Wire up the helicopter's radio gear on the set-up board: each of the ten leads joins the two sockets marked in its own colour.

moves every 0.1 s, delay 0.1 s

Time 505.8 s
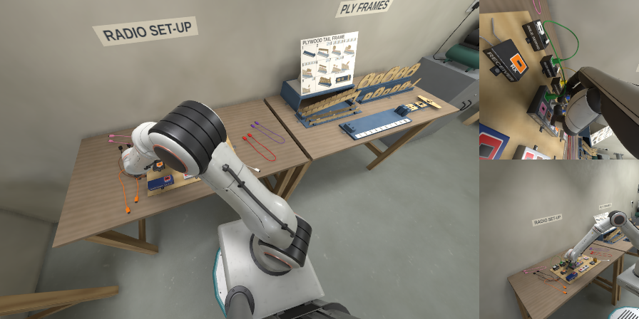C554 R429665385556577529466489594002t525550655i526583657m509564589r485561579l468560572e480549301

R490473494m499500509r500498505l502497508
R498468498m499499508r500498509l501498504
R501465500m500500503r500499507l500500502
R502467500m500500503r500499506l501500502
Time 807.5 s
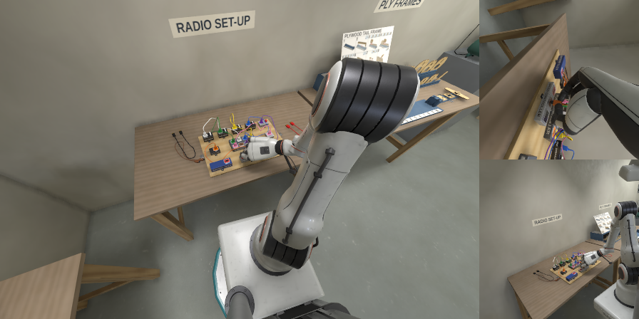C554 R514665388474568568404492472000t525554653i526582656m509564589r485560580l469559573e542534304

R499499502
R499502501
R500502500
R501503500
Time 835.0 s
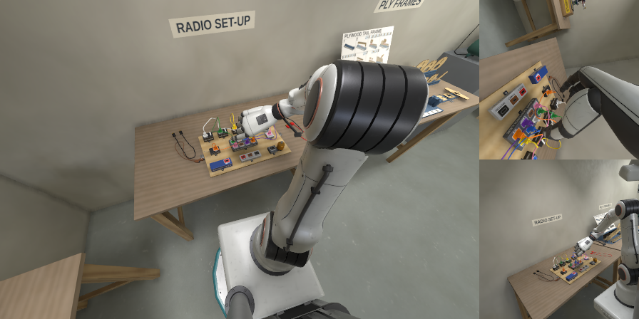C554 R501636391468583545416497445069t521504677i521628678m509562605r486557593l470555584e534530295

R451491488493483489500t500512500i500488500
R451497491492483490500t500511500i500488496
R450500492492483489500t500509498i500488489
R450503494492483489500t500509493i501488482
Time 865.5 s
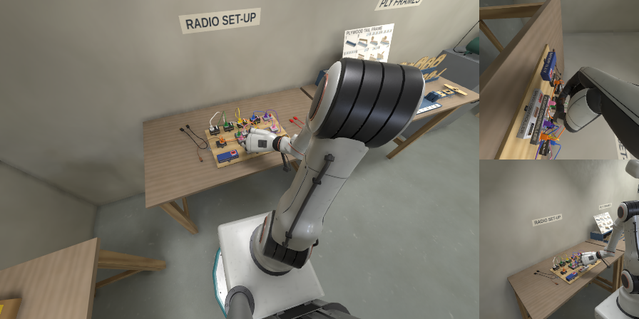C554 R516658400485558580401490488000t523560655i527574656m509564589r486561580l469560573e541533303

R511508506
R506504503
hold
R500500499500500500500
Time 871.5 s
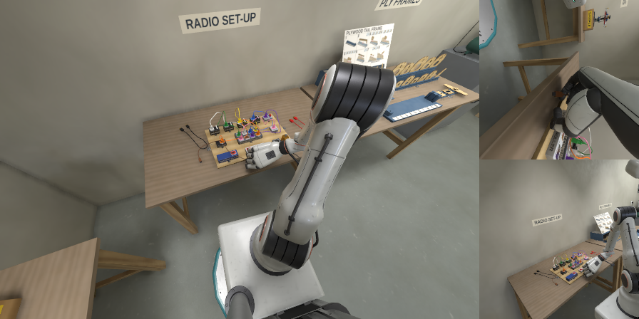C554 R517676383459572556419500441010t524545655i525589657m509561605r486558592l469555585e548540316

R498484501l501500500
R497479503
R497478503
R499484502
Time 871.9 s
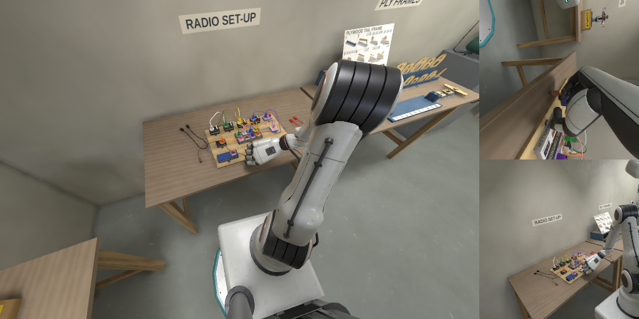C554 R516668384459572556419500441009t524545655i525589657m509561605r486557593l470555585e546538312

R500493501
hold
hold
hold
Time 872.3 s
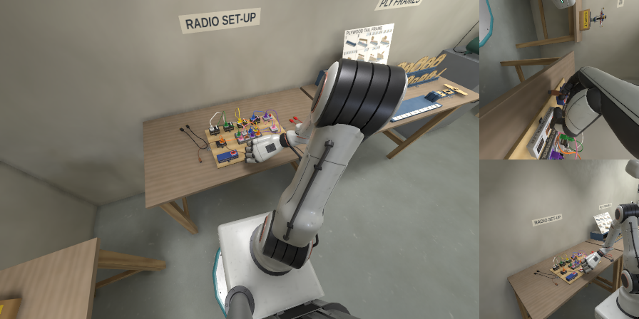C554 R516666385459572556419500441009t524545655i525589657m509561605r486557593l470555585e544536310

hold
R501501498
R503506493
R505512489
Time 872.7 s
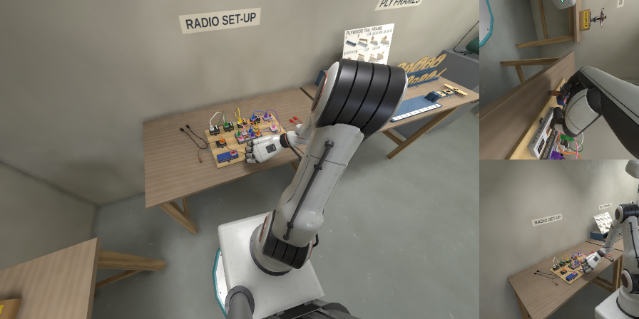C554 R517666384459572556419500441009t524545655i525589657m509561605r486557593l470555585e545537310

R504515492
R502515497
R500513499
R500510499
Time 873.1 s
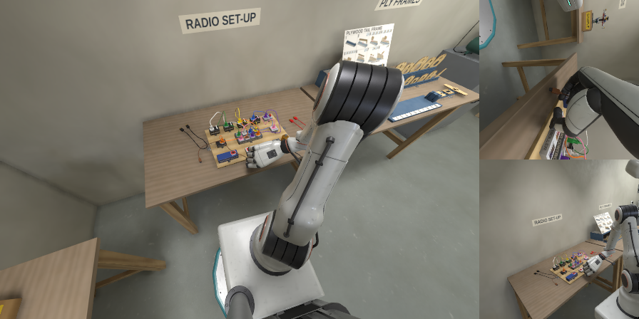C554 R518674382459572556419500441009t524545655i525589657m509561605r486557593l470555585e547539314

R500506499
R500503500
R500501500
hold
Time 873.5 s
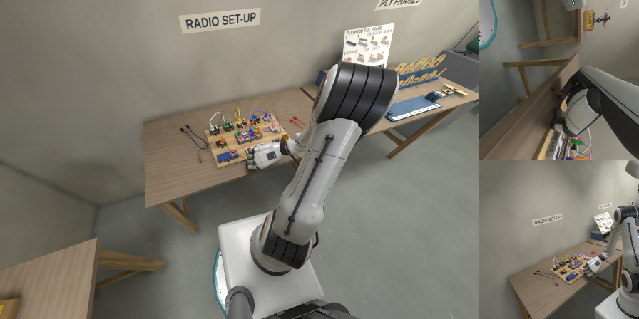C554 R518676382459572556419500441009t524545655i525589657m509561605r486557593l470555585e548540316

hold
hold
R498499498t500494500i499505500
R497499497t500488501i499510500
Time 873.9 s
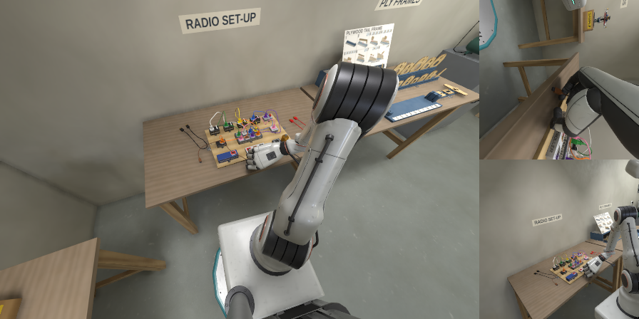C554 R518676382459572556419500441010t524544655i525589657m509561605r486557593l470555585e548540316

R496498496
R496498496t499494500
R495498496
R495499496t500500499
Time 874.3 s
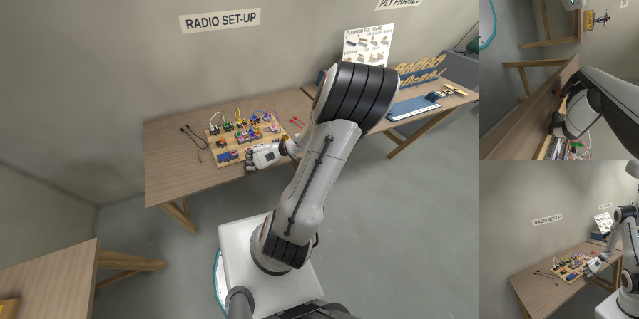C554 R516675380459572556419500441026t523533655i524599657m509562606r486557593l470555585e547539314

R496499496
R497499497
hold
hold
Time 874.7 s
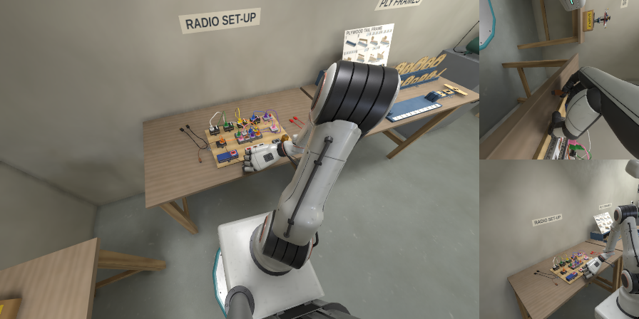C554 R514675379459572556419500441026t524533655i524599657m509562606r486557593l470555585e546539314

hold
R500498499500502500500t499496505i499505504
R500497498500504500500t496492513i497510514
R500497497500505500500t497489519i498510519
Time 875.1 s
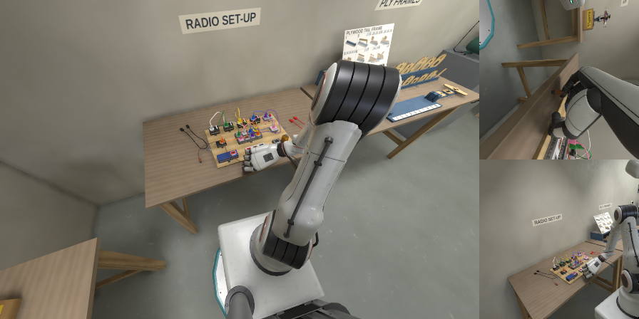C554 R514674379461572557418500443033t522529661i522605664m509562606r486557593l470555585e546538312

R501497498500506500500t501489515i499508513
R501497499500506500500t502489509i501504505
R500500501500505500500t499487504i500507503
R500501502500504500500t496486501i500505501
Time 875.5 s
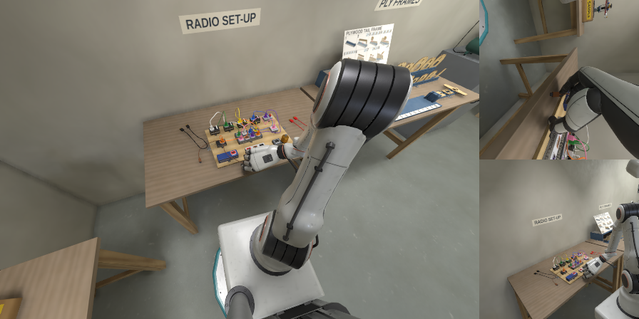C554 R515673378466572561413501451043t521524676i521615678m509562606r486557593l470555585e544535308

R500500502499504500500t501488500
R501499502499504501500t500489499
R501498501500503501500t503492499
R500498499500503500500t501495499
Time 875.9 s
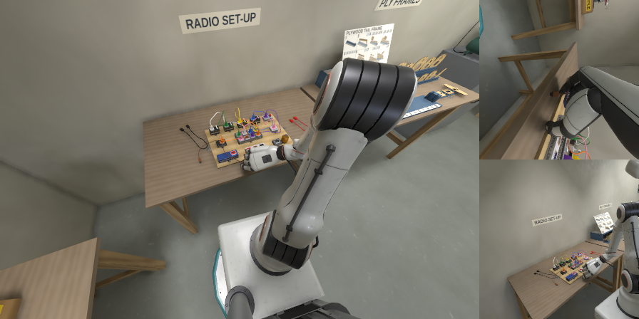C554 R516673378470572562410500456057t522512675i521618678m509562606r486557593l470555585e544535306

R500498499500503500500t500501501
R500498499t498504501
Rt498505501
hold
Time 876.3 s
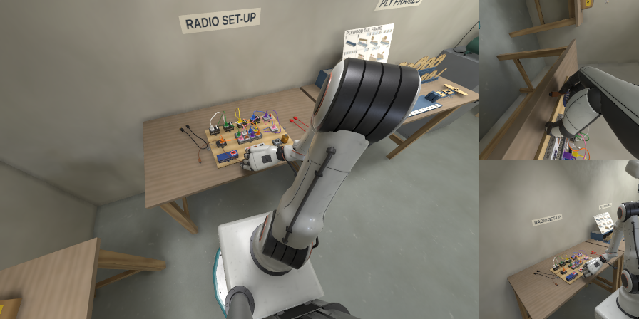C554 R516672378471572563409500459055t522513676i521618678m509562606r486557593l470555585e543534305

hold
hold
R498497499t500505500i500494497
R497493498t500508495i500488487
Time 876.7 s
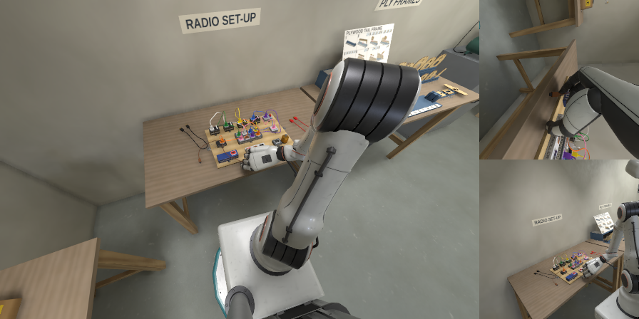C554 R515672378471572563409500459051t521516676i521616677m509562606r486557593l470555585e543534304

R496489498t500512486i501487482
R496485498t501510484i502489484
R497483498t500503491i502490491
R497483499500499499500t502504491i502490497
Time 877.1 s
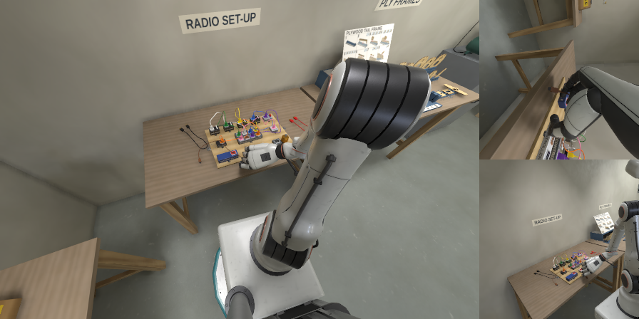C554 R514666377471572563409500459029t522529661i523598657m509562606r486557593l470555585e540532298

R496490500497496496500t502509494i501490500
R496497500493492493500t502511495i501495500
R496500500491490491500t501509499i501495500
R496500501491490490500t500505499
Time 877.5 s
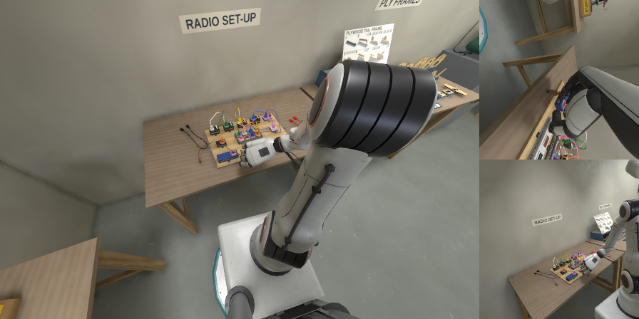C554 R512664376473580554414504449015t524540655i525590657m509562605r486557593l470555585e537531296

R496500501491490490500t500502500i500498500
R495500500491490490500t500502500
R495500500492490491500t500503500
R495501500492490491500t500500499i500498499
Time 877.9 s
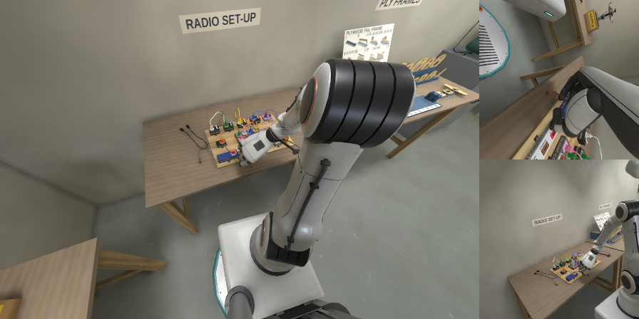C554 R510665376478589540423509437011t524543655i525588657m509562605r486557593l470555585e536532299

R495501500491490490500t501503498i501494498m500500497r500500498l500500498
R495501500491491490500t500501500i500499500m500501500r500500501l500500499
R495500501492491491500t500502501i499502501m500500501r500500501
R495501500492490491500i499503501l500500501
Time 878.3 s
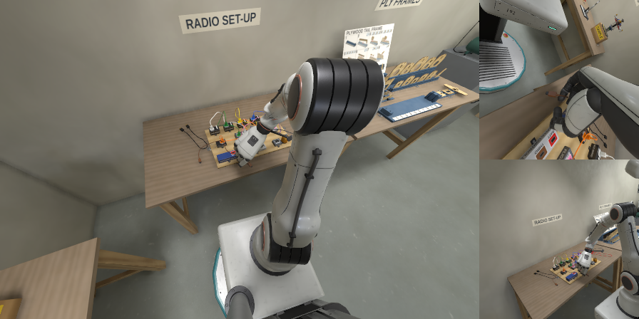C554 R509666375487596525434511425007t525545654i526586656m509562604r486557593l470555584e533534306

R494501500491490490500
R494501500491490490500
R494501500491490491500l501500500
R494502500491491491500
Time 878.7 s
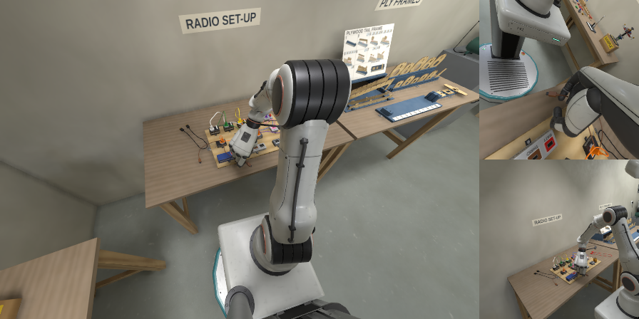C554 R507666374499599511449509415008t524546655i525588657m509562605r486557594l469555585e528538315

R494502499492491490500
R494502499492490490500
R494502499492490491500
R495502499492491491500
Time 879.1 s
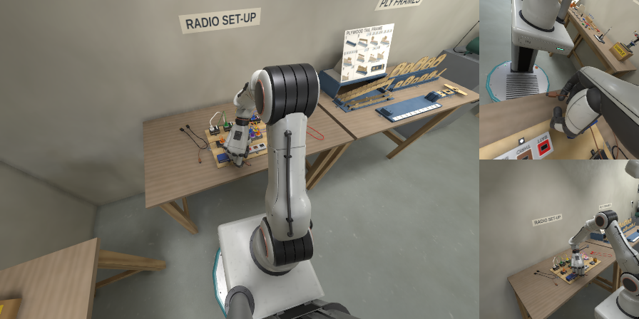C554 R505667374513599499463503407007t524546655i525588657m509562605r486557594l470555584e522543324

R497501499495495494500
hold
hold
hold
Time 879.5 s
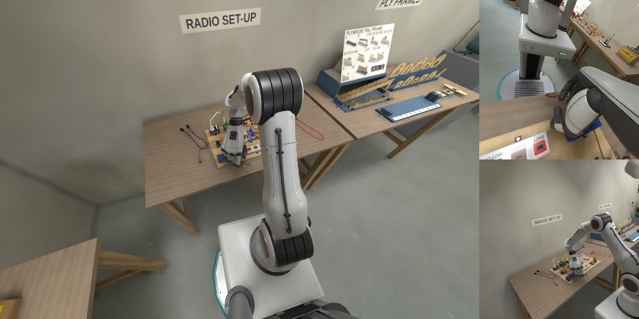C554 R504668373520598494469500405007t524546655i525588657m509562605r486557594l470555584e518548328

hold
R501500500
R503500501501507501500t500494500i499506500
R505500503502514502500t499490500i499509499
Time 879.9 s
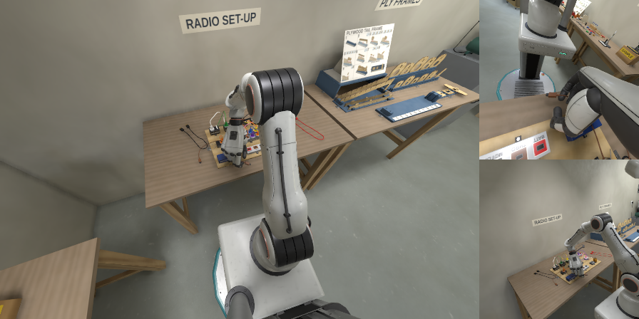C554 R505668374519598493465500406009t524545655i525589657m509562605r486557594l470555584e519547328

R507500504502516503500
R506501503502516503500t500496500
R505503502502516503500i500501500
R505504502502517503500
